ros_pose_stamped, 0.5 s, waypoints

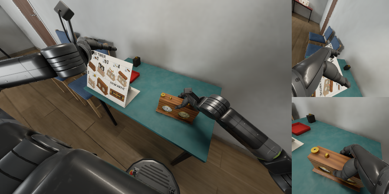R 479 3 890, 1 49 -87, 100 1 1, 51, tips 16 12 125, 22 78 126, 4 78 125, -12 78 122, -27 89 109. L 436 378 1175, 92 -17 -34, -20 -98 -4, 96, tips 15 12 123, 21 -106 124, 4 -106 125, -13 -107 122, -28 -104 102. Base. Camera 99 34 1346, 59 27 -76, 39 -92 -2
right_pose: {position: {x: 0.4791, y: 0.0035, z: 0.8904}, orientation: {x: -0.681, y: -0.687, z: -0.184, w: 0.177}}
right_gripper: {position: 0.0509}
right_thumb: {thumb_x: 0.0163, thumb_y: 0.0124, thumb_z: 0.1247}
right_index: {index_x: 0.0215, index_y: 0.0782, index_z: 0.1256}
right_middle: {middle_x: 0.0042, middle_y: 0.0783, middle_z: 0.1253}
right_ring: {ring_x: -0.0123, ring_y: 0.0777, ring_z: 0.1220}
right_little: {little_x: -0.0271, little_y: 0.0887, little_z: 0.1094}
left_pose: {position: {x: 0.4365, y: 0.3784, z: 1.1748}, orientation: {x: 0.814, y: -0.094, z: 0.572, w: 0.039}}
left_gripper: {position: 0.0960}
left_thumb: {thumb_x: 0.0150, thumb_y: 0.0120, thumb_z: 0.1231}
left_index: {index_x: 0.0211, index_y: -0.1057, index_z: 0.1242}
left_middle: {middle_x: 0.0040, middle_y: -0.1062, middle_z: 0.1253}
left_ring: {ring_x: -0.0126, ring_y: -0.1069, ring_z: 0.1215}
left_little: {little_x: -0.0282, little_y: -0.1044, little_z: 0.1022}
base: {forward: 0.0000, left: 0.0000, turn_left: 0.000}

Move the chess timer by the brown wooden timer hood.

right_pose: {position: {x: 0.4784, y: 0.0004, z: 0.8963}, orientation: {x: -0.683, y: -0.684, z: -0.182, w: 0.181}}
right_gripper: {position: 0.0572}
right_thumb: {thumb_x: 0.0162, thumb_y: 0.0092, thumb_z: 0.1246}
right_index: {index_x: 0.0216, index_y: 0.0816, index_z: 0.1256}
right_middle: {middle_x: 0.0041, middle_y: 0.0822, middle_z: 0.1253}
right_ring: {ring_x: -0.0123, ring_y: 0.0810, ring_z: 0.1221}
right_little: {little_x: -0.0280, little_y: 0.0917, little_z: 0.1084}
left_pose: {position: {x: 0.4362, y: 0.3778, z: 1.1752}, orientation: {x: 0.814, y: -0.094, z: 0.571, w: 0.039}}
base: {forward: -0.0001, left: -0.0002, turn_left: 0.000}
